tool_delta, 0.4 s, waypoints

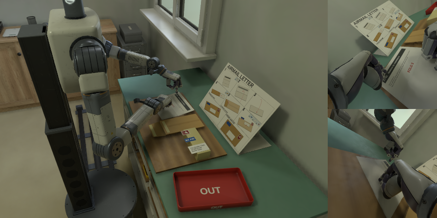R 11 829 1132, 16 91 39, 37 -42 83, 0, tips 21 44 80, 17 49 125, 6 44 75, -10 40 66, -22 39 60. L 94 794 1254, 29 93 -22, -89 35 28, 0, tips 21 -44 80, 18 -45 124, 6 -43 75, -10 -40 66, -22 -39 59. Base. Camera 854, 1 60 80, 100 -2 0

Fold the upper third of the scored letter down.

R485445477500479544500t500500500i499504501m500500500r500500500l500500500 L500446511510473467500t501499500i499498501m500500500r500500500l500500500 B500500500
